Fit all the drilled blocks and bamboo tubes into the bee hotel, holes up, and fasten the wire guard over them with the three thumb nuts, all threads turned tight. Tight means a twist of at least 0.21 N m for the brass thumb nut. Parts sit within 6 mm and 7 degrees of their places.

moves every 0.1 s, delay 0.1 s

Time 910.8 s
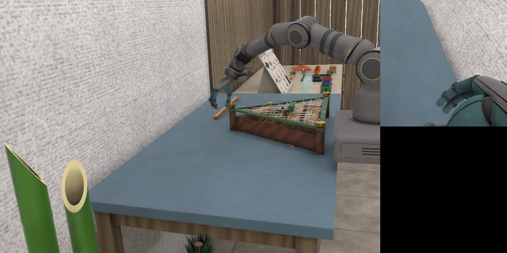C517 R527593639500600500404500471027t517525603i520565605m506565605e594525588

R519502500t494486501
R518501493t499485501
R518502493t502487501
R518502496t505491501
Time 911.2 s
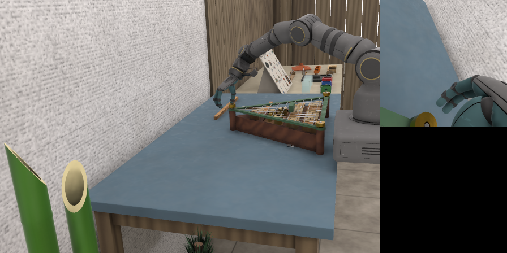C517 R532594641500600500404500470036t505516603i520565605m506565605e596522589

R515502499t507496501
Rt505503500
Rt503505500
Rt502506500
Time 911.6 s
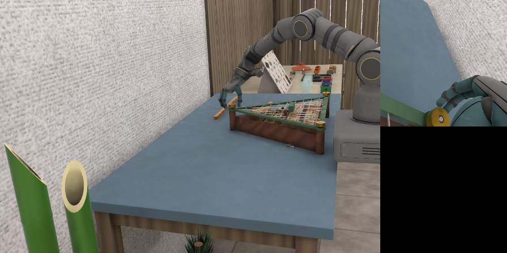C517 R536595639500600500404500470044t511508604i520565605m506565605e598519588

hold
hold
hold
R494498498
R488496496
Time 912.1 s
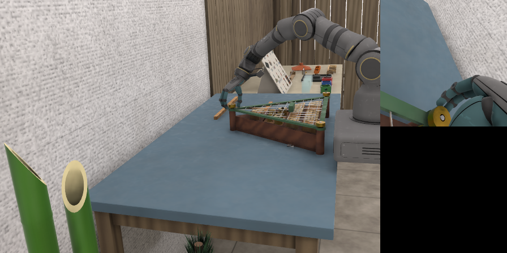C517 R537595639500600500404500470038t513514604i520565605m506565605e598518588

R488496491
R491497487
R492498484
R489499485t500505500
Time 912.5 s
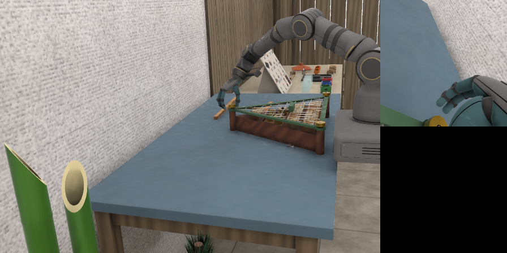C517 R534594636501600500404500471043t513509605i520565605m506565605e597518586

R485499490t500506500
R483499496t500508499
R483499503t498510499
R484499510t496511499
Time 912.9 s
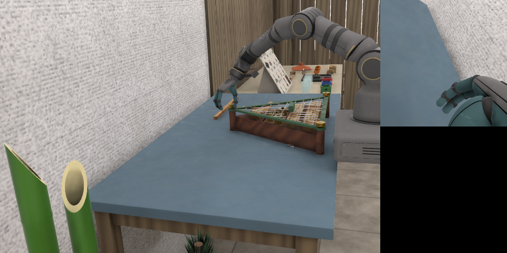C517 R530594634501600499404500471043t517509605i520565605m506565605e596518585

R489500516501499501500t494509499
R495500520t491505499
R503501519t491500500
R509501517t492496500
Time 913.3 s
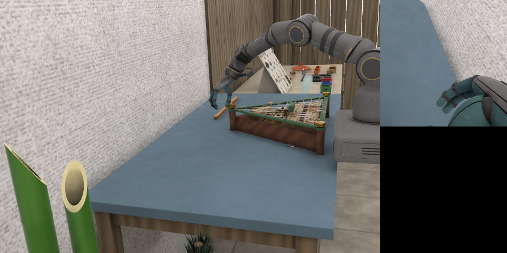C517 R526593638500600500405500470029t514523603i520565605m506565605e594523587

R514501511500500500500t495493501
R517501506t497491501
R517500498t500490502
R516500491t503490501
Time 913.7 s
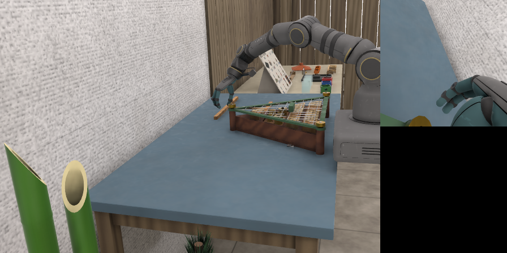C517 R530594641500600500405500470032t507520603i520565605m506565605e595524589

R511500485t505491501
R506500481t507493501
R498500481t509497501
R492499483t510502501
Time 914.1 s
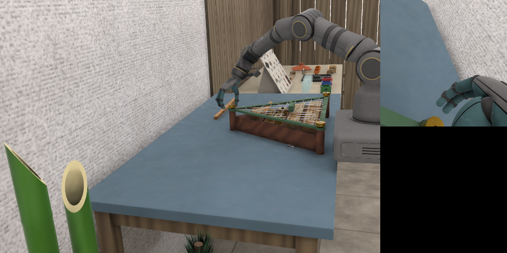C517 R533594637500600500405500470045t507507604i520565605m506565605e597519587

R487499489t509506501
R484499494t506509500
R486500495t502511500
R492500495t499509499
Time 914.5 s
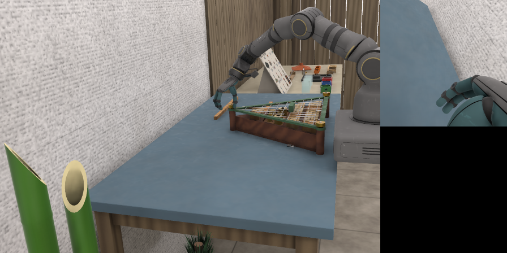C517 R530594634500600500405500470042t518509605i520565605m506565605e595517585

R506500496t497507499
R519500499t496503500
R526499510t496499500
R524500520
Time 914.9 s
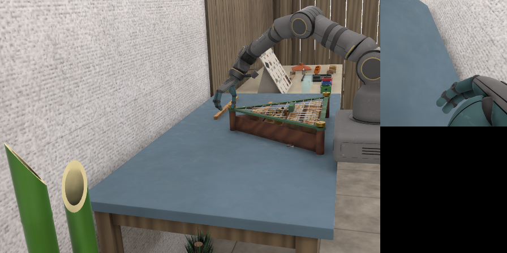C517 R531594633500600500405500470035t515517604i520565605m506565605e595516584

R516501523t498498500e508507514
R508503519t498498500
Rt499499500
R501502505t500499500
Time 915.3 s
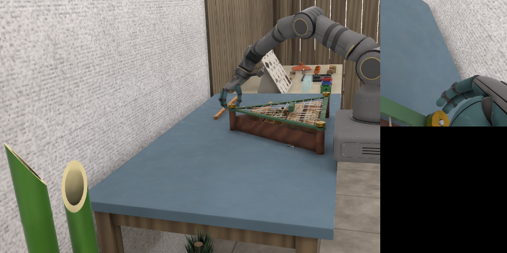C517 R536594639500600500405500470037t513515604i520565605m506565605e598517587

hold
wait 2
Rt500503500i500498500m500497500
Rt500505500i500496500m500495500
Ri500496500
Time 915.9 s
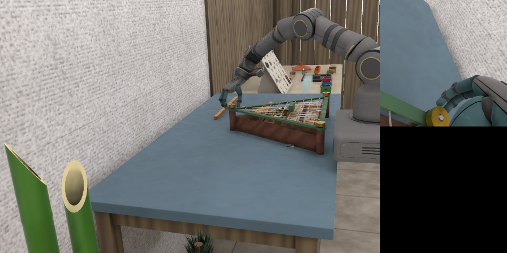C517 R537595640500600500405500470037t513514604i520565605m506564605e598518588

Rt500504500i500496500m500495500
Rt500504500i500496500m500495500
Rt500504500i500496500m500495500
Rt500504500i500496500m499500500
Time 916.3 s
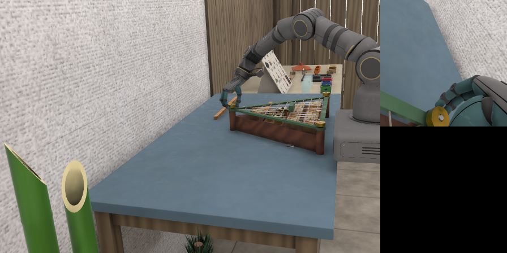C517 R536595640500600500405500470026t513520604i520559605m506558605e598518588

Rt500499500i500496500m500501500
Rt500506499i500498500m500496499
Rt501516495i499493498m500491497
R501499500500503500500t502522493i498491497m499489496
R500499500500517500500
R500499500500534500500i499490497m499489496
R500499500500549500500
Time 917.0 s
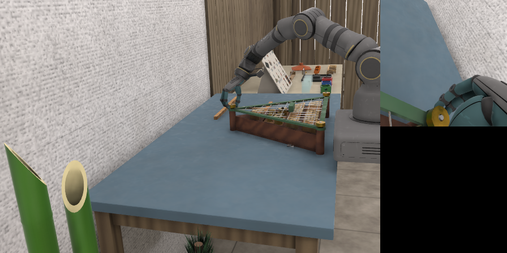C517 R537595640500600500404500474021t512523604i520557605m505556605e598517588

R500499500500556500500m500491497
R500499500500559500500t503523492i498489497m500490496
R501500500500559500500t504526490i498488496m500489495
R501500500500560500500t504528489i498486496m500487495
